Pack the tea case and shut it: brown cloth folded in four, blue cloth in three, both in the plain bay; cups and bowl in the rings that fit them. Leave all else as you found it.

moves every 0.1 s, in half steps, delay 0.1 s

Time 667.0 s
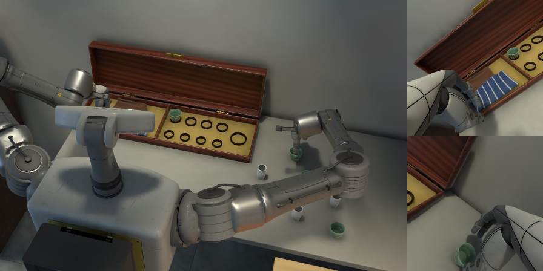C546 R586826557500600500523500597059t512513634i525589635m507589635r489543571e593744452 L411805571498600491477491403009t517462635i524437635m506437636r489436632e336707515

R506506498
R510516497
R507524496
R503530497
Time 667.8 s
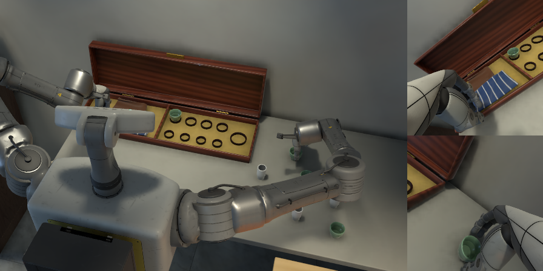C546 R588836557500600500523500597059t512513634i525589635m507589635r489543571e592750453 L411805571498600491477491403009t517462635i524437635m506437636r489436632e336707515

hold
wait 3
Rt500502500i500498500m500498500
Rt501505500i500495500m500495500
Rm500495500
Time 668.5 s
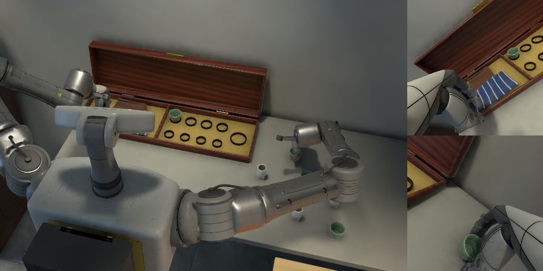C546 R588838557500600500523500597059t512513634i525588635m507589636r489543571e592751453 L411805571498600491477491403009t517462635i524437635m506437636r489436632e336707515

Rt501504500i500495500m500495500
Rt501504500i500495500m500495500
Rt501504500i500495500m500495500
Rt501504500i500495500m500495500
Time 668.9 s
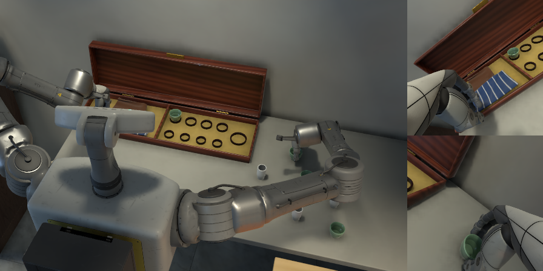C546 R588838557500600500523500597046t513519634i525581635m507582636r489543571e592751453 L411805571498600491477491403009t517462635i524437635m506437636r489436632e336707515

Rt501504500i500495500m500495500
Rt500499500i500501500m500494500
Rt500503500i500499500m500498500
Rt501510498i500497499m500497498r500500498
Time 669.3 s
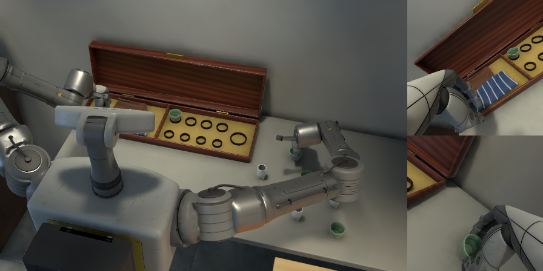C546 R588838557500600500523500597043t513519634i525579635m507577636r489543571e592751453 L411805571498600491477491403009t517462635i524437635m506437636r489436632e336707515

Rt501516497i499493499m500496498r500500497
Rt501516497m499494498r500500497
Rt501515498i499492499m499492498r500500497
Rt501514498r500500497
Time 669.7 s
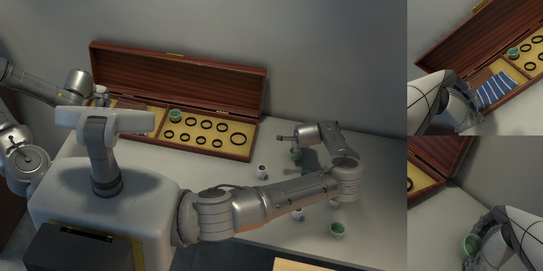C546 R588838557500600500523500597040t514522634i525579635m507578635r489543568e592751453 L411805571498600491477491403009t517462635i524437635m506437636r489436632e336707515

Rt501514498r500500497
Rt501514497r500501497
Rt501515497m500493498r500501497
Rt501515497r500501497
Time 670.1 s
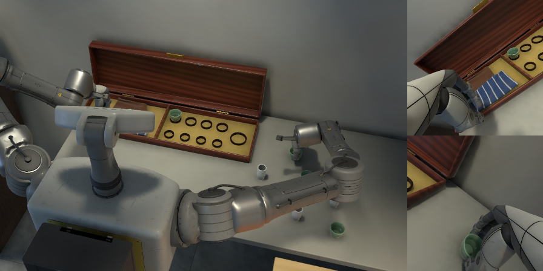C546 R588838557500600500523500597040t514522634i525578635m506577635r489544564e592751453 L411805571498600491477491403009t517462635i524437635m506437636r489436632e336707515

Rt501515497r500501497
Rt500515497
R498496499t500515497r500501498
R498482499t500515497r500502499
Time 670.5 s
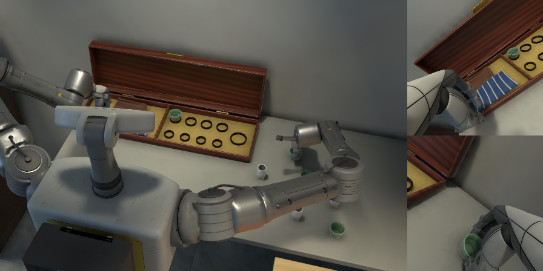C546 R588838557500600500523500597039t514522634i525578635m507577635r489545561e592751453 L411805571498600491477491403009t517462635i524437635m506437636r489436632e336707515

R496466499t500515497
R492452500t500515497
R484444503t500514497
R471438508t500514497
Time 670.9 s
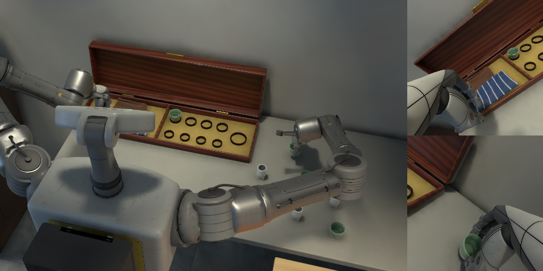C546 R587830557500600501523499597040t514522634i525578636m507577635r489547560e593748452 L411805571498600491477491403009t517462635i524437635m506437636r489436632e336707515

R459436516t500515497
R448452521t500515497
R444472523t500515497
R442488523t500515497
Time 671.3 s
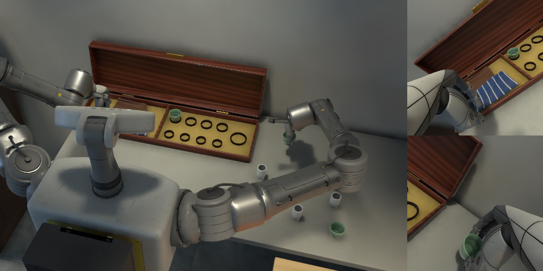C546 R578820561500600501523500597040t514522634i525578636m507577635r489547560e592742455 L411805571498600491477491403009t517462635i524437635m506437636r489436632e336707515

R444494523t500515497
R440496524t500515497
R438498524t500515497
R435498525t500515497
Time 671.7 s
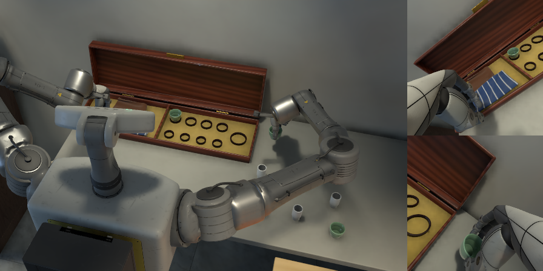C546 R566819566500600500523500597040t514522634i525578636m507577635r489547560e589742462 L411805571498600491477491403009t517462635i524437635m506437636r489436632e336707515

R433498526t500515497
R433498528t500515497
R433496528t499515497
R431498528t499515497
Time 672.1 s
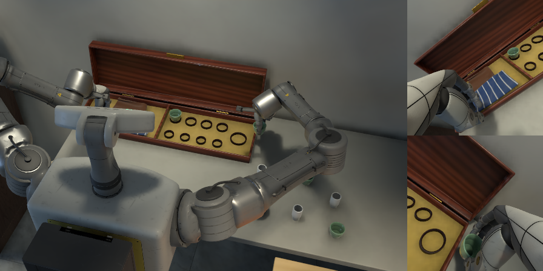C546 R552819573500600500523500597040t514522634i525578636m507577635r489547560e583743470 L411806571498600491477491403009t517462635i524437635m506437636r489436632e336707515

R429498527t499515497
R427498530t499515497
R429498529t499515497
R429498529t499515497
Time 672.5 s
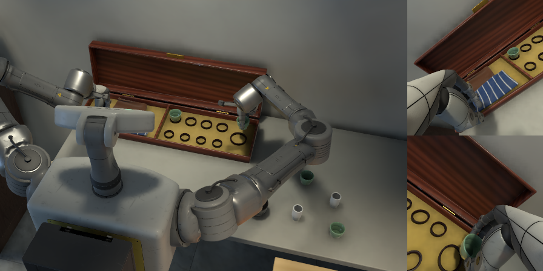C546 R537819579500600500523500597040t514522634i525578636m507577635r489547560e575744480 L411806571498600491477491403009t517462635i524437635m506437636r489436632e336707515

R429496529t499514497
R429498529t499514497
R431498528t499515497
R431498527t499515497
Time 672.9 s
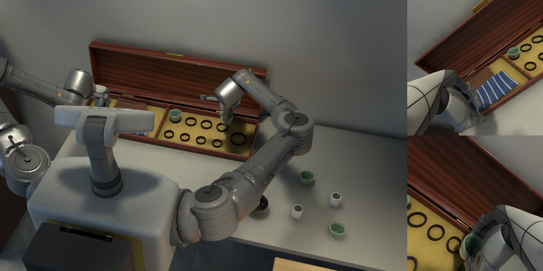C546 R520819587500600500523500597040t514522634i525578635m507577635r489547560e561745491 L410806571498600491477491403009t517462635i524437635m506437636r489436632e336707515

R433498526t499515497
R435498525t499514497
R436498525t499514497
R438500524t499514497
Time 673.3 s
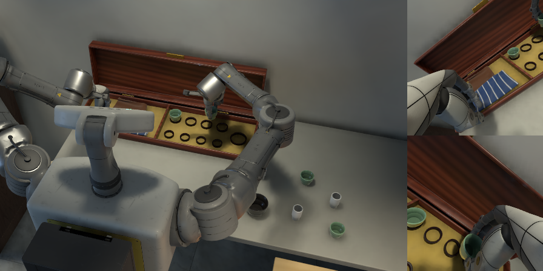C546 R505819593500600500523500597040t514522634i525578635m507577635r489547560e549746499 L410806571498600491477491403009t517462635i524437635m506437636r489436632e336707515

R441500526t499515497
R440512524t499515497
R442528523t498514497
R459536516t498514497
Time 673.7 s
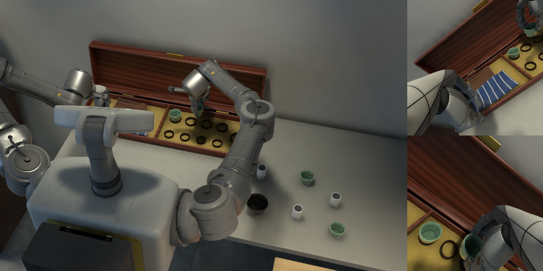C546 R494822598500600500523500597040t514522634i525578635m507577635r489547560e539748503 L410806571498600491477491403009t517462635i524437635m506437636r489436632e336707515

R477538507t498514497
R492534500t498514497
R499526498t498514497
R501512498t498515497
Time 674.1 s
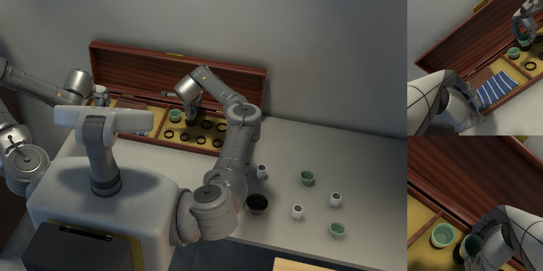C546 R489830601500600500523500597040t514522634i525578635m507577635r489547560e530754505 L410806571498600491477491403009t517462635i524437635m506437636r489436632e336707515

Rt498515497
R501498496t498514497
Rt498514497
Rt498514497
R503502497t498514497
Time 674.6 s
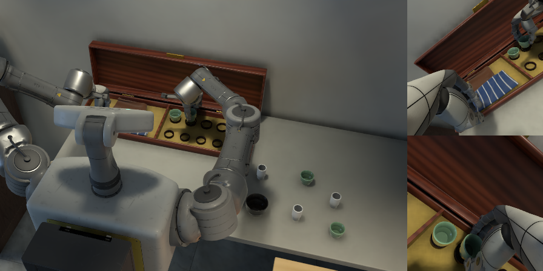C546 R489831600500600500523500597040t514522634i525578635m507577635r489547560e530754505 L410806571498600491477491403009t517462635i524437635m506437636r489436632e336707515

R506506498t498514497
R506510498t498514497m501494498
R504512499t498514497
R503514497t498514497
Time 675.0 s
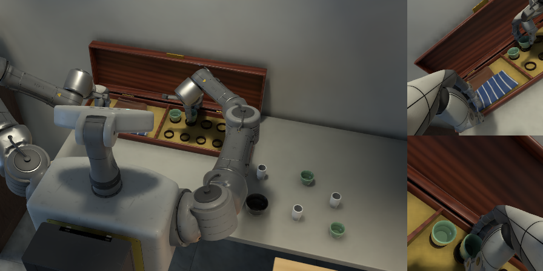C546 R490832601500600500523500597040t514522634i525578635m507577635r489547560e529755505 L410806571498600491477491403009t517462635i524437635m506437636r489436632e336707515

R501512496t498514497
R501510496t498514497
R501506498t498514497
Rt498514497
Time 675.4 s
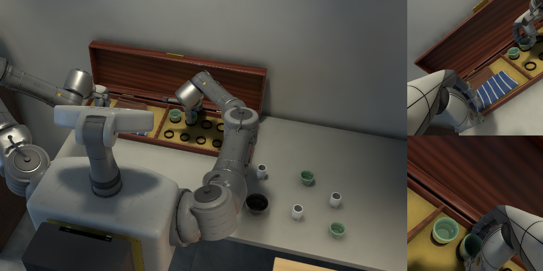C546 R490836601500600500523500597040t514522634i526578635m508577635r489547560e528757505 L410806571498600491477491403009t517462635i524437635m506437636r489436632e336707515

Rt498515498
Rt498515498m499494499
Rt498515498
Rt498515497
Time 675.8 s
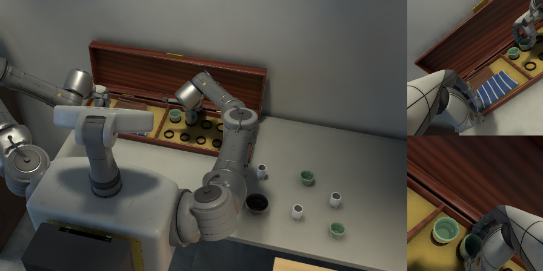C546 R490836601500600500523500597040t514521634i526577635m507577635r489547560e528757505 L410806571498600491477491403009t517462635i524437635m506437636r489436632e336707515

Rt498515497
Rt498512498i499495499m500496499
Rt499504500i500498500m500499500
Rt500499500i500501500m500501500
hold
Rt500499500i500501500m500501500
R501498496i500501500m500501500
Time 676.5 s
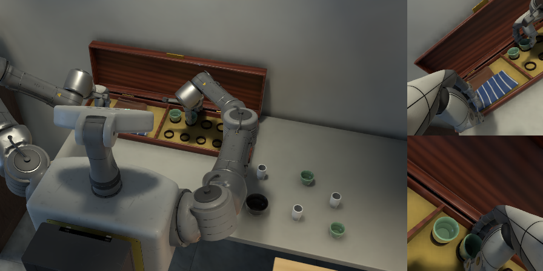C546 R490836601500600500523500597042t513519634i526579636m507578636r489547560e528757505 L410806571498600491477491403009t517462635i524437635m506437636r489436632e336707515

Rt500497500i500503500m500503500
Rt499495500i500507500m500508500r500499503
Rt499493500i500509500m500510500r500497507
Rt499495500r500497507
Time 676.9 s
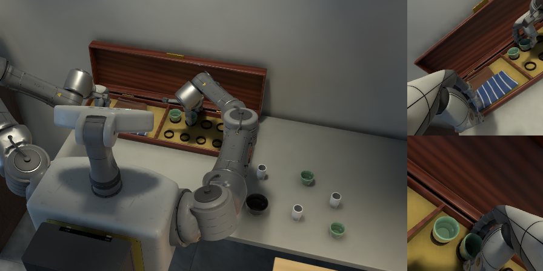C546 R490836601500600500523500597054t513515634i526585636m507585636r489546563e528757505 L410806571498600491477491403009t517462635i524437635m506437636r489436632e336707515

Rt500498500r500498507
hold
Rr500500503
Rr500500502
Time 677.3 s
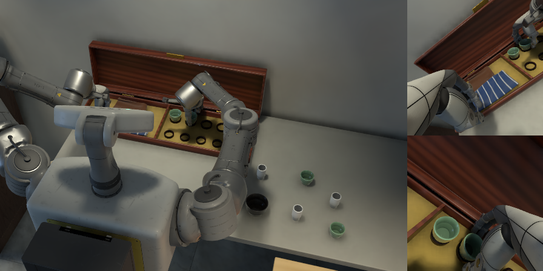C546 R490836601500600500523500597060t512513634i526588636m507589636r489544570e528757505 L410806571498600491477491403009t517462635i524437635m506437636r489436632e336707515

R501494498
R501480498
R503464495
R510450491
R520444484500502500500
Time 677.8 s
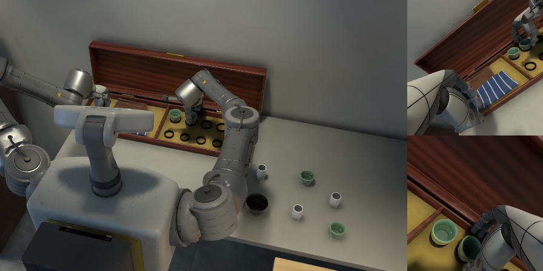C546 R490833601500600501523499597060t512513634i526588636m507589636r489544571e529755505 L410806571498600491477491403009t517462635i524437635m506437636r489436632e336707515

R535450471
R553462460498502501500
R560478457498504501500
R560490457
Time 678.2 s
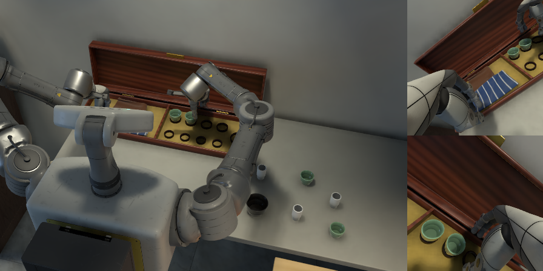C546 R497823596500600501525499597060t512513634i526588636m507589636r489544571e541748502 L410806571498600491477491403009t517462635i524437635m506437636r489436632e336707515

R560498455498504501500e558502471
R562498455
R564498456500502500500
R564498454500502500500
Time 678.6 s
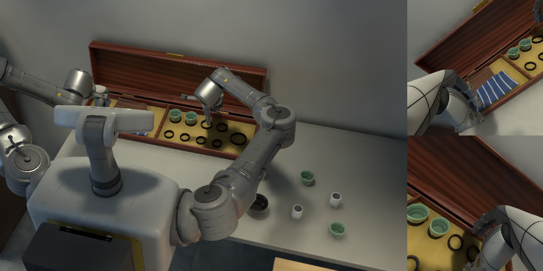C546 R511822586500600501527499596060t512513634i526588636m507589636r489544571e558746493 L410806571498600491477491403009t517462635i524437635m506437636r489436632e336707515

R565496452498504501500
R565496452
R568498453498502501500
R567500451500504500500
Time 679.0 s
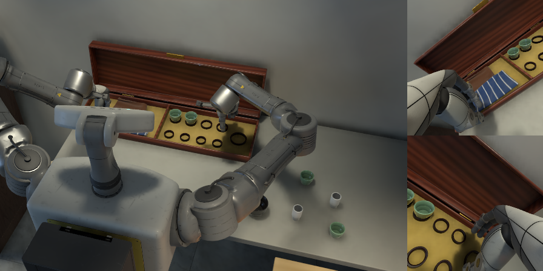C546 R523821578500600501529499596060t512513634i526588636m507589636r489544571e568744486 L410806571498600491477491403009t517462635i524437635m506437636r489436632e336707515

R569498451
R569498451498502501500
R569498451498502501500
R569498451500504500500
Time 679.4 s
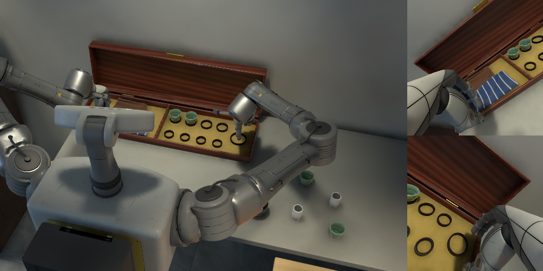C546 R538821568500600501531499595060t512513634i526588636m507589636r489544571e579741475 L411806571498600491477491403009t517462635i524437635m506437636r489436632e336707515

R569498451500504500500
R569498451
R569498451498502501500
R569500451498504501500
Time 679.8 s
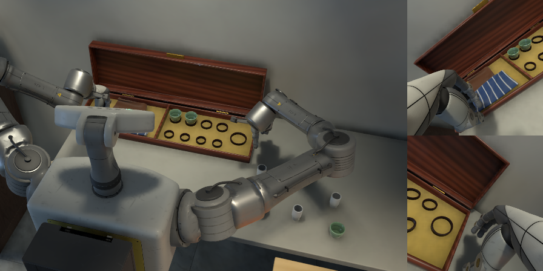C546 R553821558500600501533499594060t512513634i526588636m507589636r489544571e588739463 L411806571498600491477491403009t517462635i524437635m506437636r489436632e336707515

R567498451500504500500
R567498451
R565498452500502500500
R566498454500504500500
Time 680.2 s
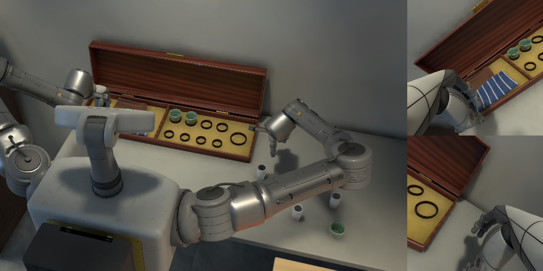C546 R567821547500600501535500594060t512513634i526588636m507589636r489544571e594736451 L411805571498600491477491403009t517462635i524437635m506437636r489436632e336707515

R564498454
R562498455500502500500
R560500455500504500500
R559504458
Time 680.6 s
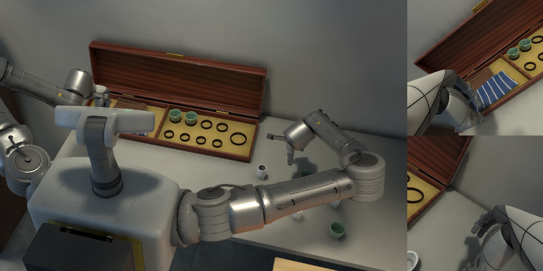C546 R581821538500600501537500593060t512513634i526588636m507589636r489544571e598733439 L411805571498600491477491403009t517462635i524437635m506437636r489436632e336707515

R551512462500504500500
R543522469
R529522477
R520518482
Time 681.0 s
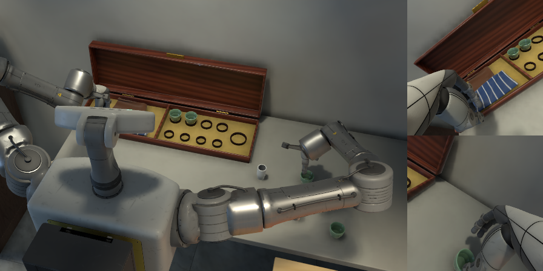C546 R592824530500600501539500592060t512513634i526588636m507589636r489544571e600732431 L411805571498600491477491403009t517462635i524437635m506437636r489436632e336707515

R510508491
hold
hold
hold
R493506496
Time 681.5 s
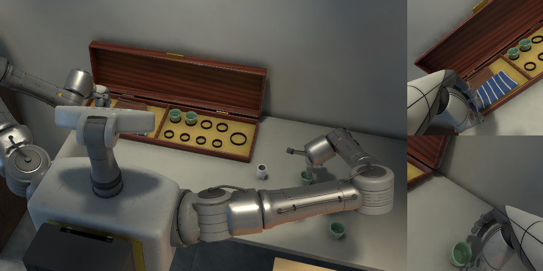C546 R595827528500600501539500592060t512513634i526588636m507589636r489544571e600732430 L411805571498600491477491403009t517462635i524437635m506437636r489436632e336707515

R490514495
R491524496
R496528499
R498530499
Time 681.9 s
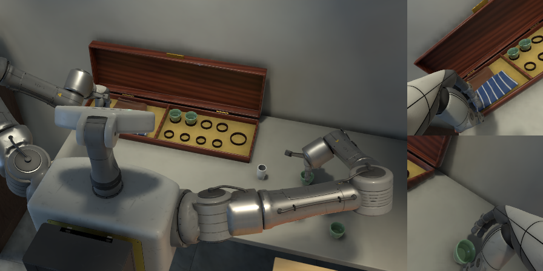C546 R594830528500600501539500592060t512513634i526588636m507589636r489544571e600734431 L411805571498600491477491403009t517462635i524437635m506437636r489436632e336707515

R498528499500502500500
R498522499
R498516499
hold
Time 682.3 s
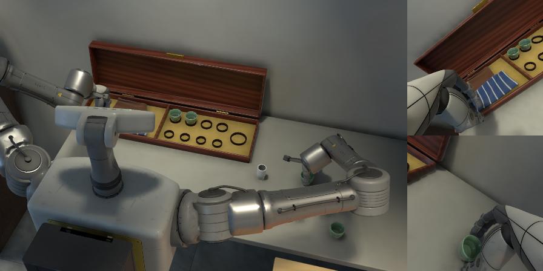C546 R594837528500600500540500592060t512513634i526588636m507589636r489544571e600738433 L411805571498600491477491403009t517462635i524437635m506437636r489436632e336707515

hold
hold
Rt501503500i500496500m500496500
Rt501505500i500495500m500495500
Ri500495500m500495500
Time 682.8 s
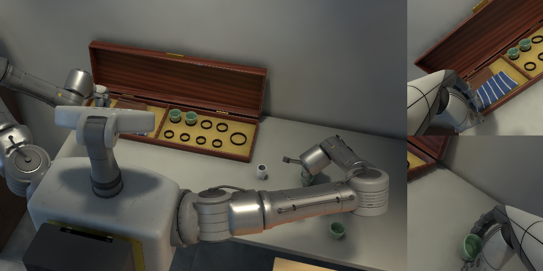C546 R594837528500600500540500592057t513514634i526587636m507587636r489544571e600738433 L411805571498600491477491403009t517462635i524437635m506437636r489436632e336707515

Rt501504500i500495500m500494500
Rt501504500i500495500m500494500
Rt501504500i500494500m500494500
Rt501504500i500494500m500494500
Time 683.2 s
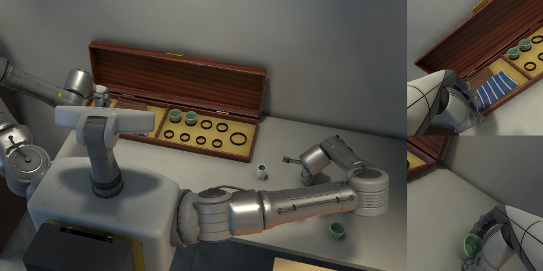C546 R594837528500600500540500592044t513519634i526580636m507580636r489544571e600738433 L411805571498600491477491403009t517462635i524437635m506437636r489436632e336707515

Rt500499500i500494500m500494500
Rt500504499i500498499m500498499
Rt501511498i499497499m499497498r500500498
Rt502518497i499496499m499496498r500500497
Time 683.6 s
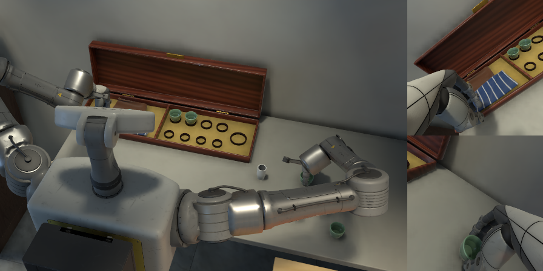C546 R594837528500600500540500592042t513518634i526576636m507576636r489544571e600738433 L411805571498600491477491403009t517462635i524437635m506437636r489436632e336707515

Rt501516497r500500497
Rt501515498i499492499m500493498r500500497
Rt501514498m500492498r500500497
Rt501514498r500500497
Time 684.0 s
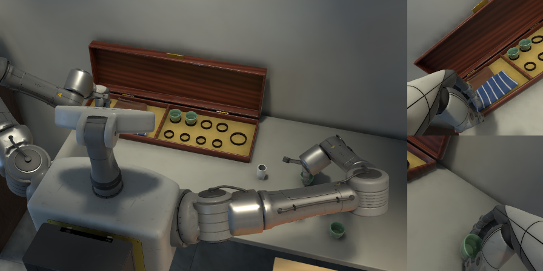C546 R594837528500600500540500592040t514522634i526578636m506578635r489544568e600738433 L411805571498600491477491403009t517462635i524437635m506437636r489436632e336707515

Rt501514497i499492498r500501497
Rt501515497r500501497
Rt501515497r500501497
Rt500515498m500493498r500501497
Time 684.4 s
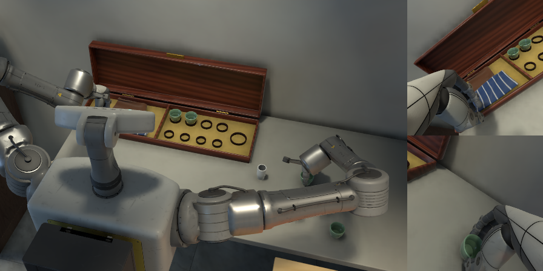C546 R594837528500600500540500592040t514521634i525577635m506577635r489544564e600738433 L411805571498600491477491403009t517462635i524437635m506437636r489436632e336707515

Rt500515498
Rt500515498r500501498
R498490499t500515497r500501499
R498476499t500515497
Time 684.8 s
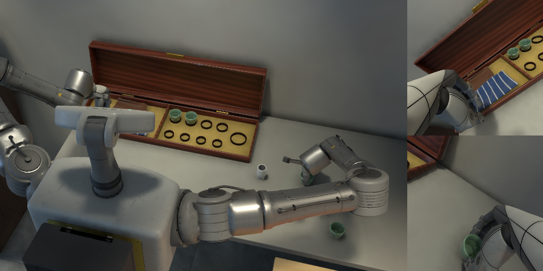C546 R594837528500600500540500592040t514521634i525577635m506577635r489546561e600738433 L411805571498600491477491403009t517462635i524437635m506437636r489436632e336707515

R494460502t500515497
R490448503500498500500t500515497
R482440509t500515497
R470436519500498500500t500515497
